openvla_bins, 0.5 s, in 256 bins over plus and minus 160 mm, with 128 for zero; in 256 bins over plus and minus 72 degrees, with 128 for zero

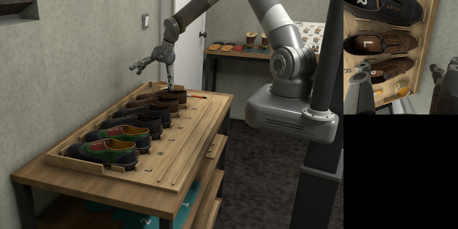R -81 -174 1616, -34 82 46, -88 -45 14, 152, tips 0 -93 176, 30 123 158, 0 90 178, -30 125 157. Base. Camera 641, 2 -92 -39

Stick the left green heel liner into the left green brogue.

143 118 169 128 128 128 255 128 128 128 128 128 128 128 128 128 128 128 128 128 128 128
